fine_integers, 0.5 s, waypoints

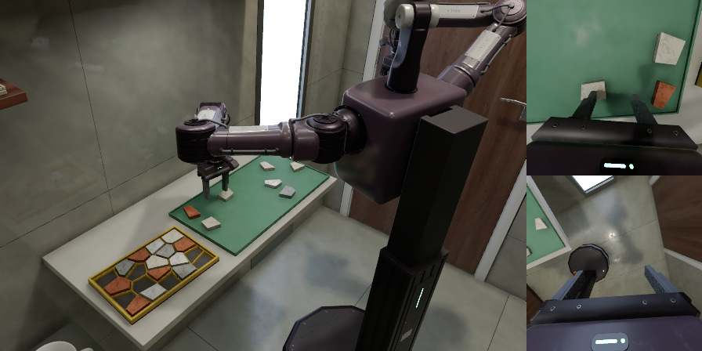R 355 -366 313, 0 0 -100, 0 -100 0, 110. L 453 316 53, -1 0 -100, -13 99 1, 63. Base. Camera -572 862 908, 67 -48 -56, -56 -82 3
35526,-36580,31280,-31409,7,26,11000,45285,31557,5260,2017,-31295,-82,6317,0,0,0

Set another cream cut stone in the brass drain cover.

35501,-36565,31278,-31395,14,20,11000,46690,27471,4632,903,-31379,-85,6417,-11,3,0
